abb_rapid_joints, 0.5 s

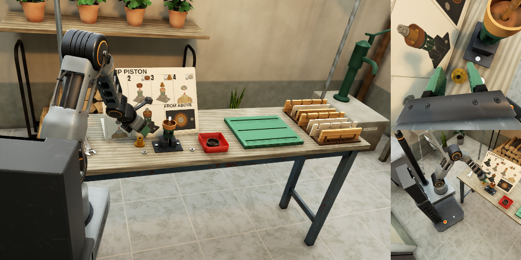R joints 12 29 119 -100 21 -53, 531 -167 76, 46 -45 -76, -70 -71 0, 46. Torso joints 467. Base. Camera -585 -261 778, 85 -10 -52, -4 -99 12
MoveAbsJ [12.0,29.3,118.8,-100.0,20.7,-53.4], vmax, fine, tool0;
g_MoveTo 45.7;
Set_torso [467.2];
Set_base [0.0,0.0,0.0];

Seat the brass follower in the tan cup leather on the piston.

MoveAbsJ [11.9,34.7,118.4,-112.0,22.1,-40.5], vmax, fine, tool0;
g_MoveTo 39.7;
